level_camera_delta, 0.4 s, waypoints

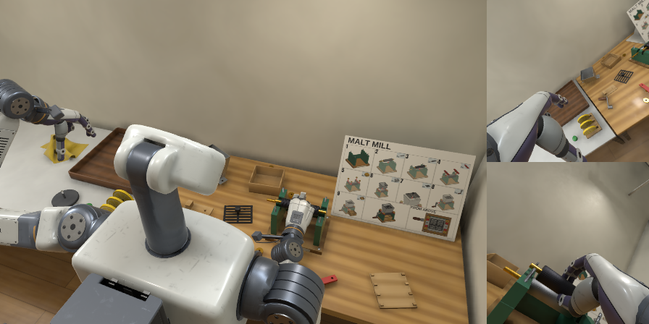R 158 907 877, 29 58 77, 20 -82 54, 25, tips 16 25 124, 24 65 125, 7 65 125, -10 43 56, -22 42 51. L -479 598 832, 0 100 0, -38 0 -92, 96, tips 15 12 123, 23 -106 124, 6 -106 125, -10 -40 66, -21 -39 60. Base. Camera 1780, -2 63 78, 100 3 0

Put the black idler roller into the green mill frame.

R500503500500500500485t504541482i497482493m499483492r500500500l500500500 L499500499t500500500i499500500m500500500r500500500l500500500 B500500500
